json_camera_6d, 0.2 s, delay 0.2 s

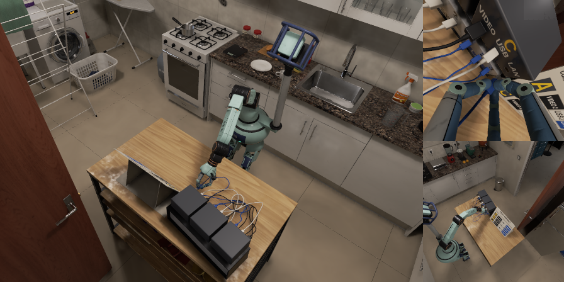R -68 254 1711, -47 84 28, -87 -49 0, 8, tips 0 -13 145, 7 4 144, -13 9 146. Base. Camera 1574, 6 -69 -72
{"arm": {"position": [-0.068, 0.254, 1.711], "rotation": [-0.140, 0.243, -0.960, -0.873, -0.487, 0.004], "gripper": 0.008, "thumb": [0.000, -0.013, 0.145], "index": [0.007, 0.004, 0.144], "middle": [-0.013, 0.009, 0.146]}, "base": [0.000, 0.000, 0.000]}

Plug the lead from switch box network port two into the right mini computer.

{"arm": {"position": [-0.075, 0.261, 1.701], "rotation": [-0.095, 0.168, -0.981, -0.856, -0.517, -0.005], "gripper": 0.000, "thumb": [-0.001, -0.002, 0.139], "index": [0.006, 0.003, 0.142], "middle": [-0.003, -0.005, 0.138]}, "base": [0.000, 0.000, 0.000]}
